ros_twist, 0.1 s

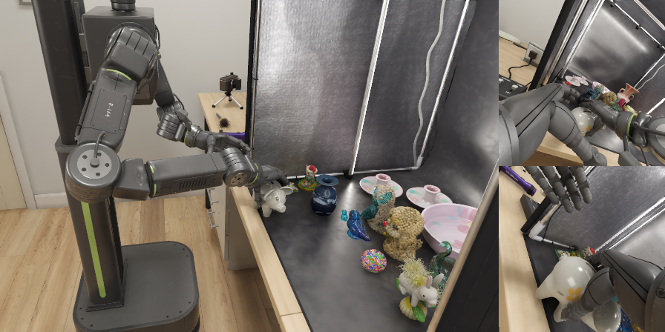R 403 -306 803, 32 13 -94, 75 57 33, 76, tips 13 -5 104, 18 85 105, 3 81 105, -10 79 102, -24 82 89. L 304 -247 892, 32 -90 -29, -94 -34 0, 81, tips 13 19 99, 18 -97 99, 3 -98 101, -11 -98 98, -24 -95 80. Camera 132 -1100 1322, 23 86 -47, 97 -23 5

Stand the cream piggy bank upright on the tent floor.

right_twist: {linear: {x: 0.000, y: 0.000, z: 0.000}, angular: {x: 0.00, y: 0.00, z: 0.00}}
right_gripper: {position: 0.079}
right_thumb: {thumb_x: 0.001, thumb_y: 0.068, thumb_z: 0.016}
right_index: {index_x: 0.000, index_y: -0.045, index_z: 0.003}
right_middle: {middle_x: 0.000, middle_y: 0.000, middle_z: 0.000}
right_ring: {ring_x: 0.000, ring_y: -0.014, ring_z: 0.000}
right_little: {little_x: 0.000, little_y: -0.016, little_z: 0.006}
left_twist: {linear: {x: 0.000, y: 0.000, z: 0.000}, angular: {x: 0.00, y: 0.00, z: 0.00}}
left_gripper: {position: 0.081}
left_thumb: {thumb_x: 0.000, thumb_y: 0.000, thumb_z: 0.000}
left_index: {index_x: 0.000, index_y: 0.000, index_z: 0.000}
left_middle: {middle_x: 0.000, middle_y: 0.000, middle_z: 0.000}
left_ring: {ring_x: 0.000, ring_y: 0.000, ring_z: 0.000}
left_little: {little_x: 0.000, little_y: 0.000, little_z: 0.000}
